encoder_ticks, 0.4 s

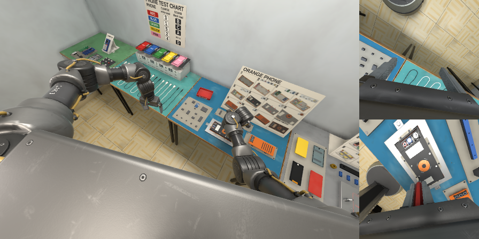R joints 26 -4 -20 66 71 -96 78, 533 -212 98, 0 0 -100, 77 -64 0, 16. L joints 71 37 -96 80 -70 -12 132, 533 315 169, 0 0 -100, 0 100 0, 110. Torso joints 945. Base. Camera 116 18 841, 50 13 -86, 26 -97 0
2347,2008,1826,2801,2853,955,2935,16,2855,2467,953,2961,1253,1912,3551,110,945,0,0,2048

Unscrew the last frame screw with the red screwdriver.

2346,2005,1830,2798,2844,960,3437,0,2855,2467,953,2959,1254,1913,3550,110,945,0,0,2048
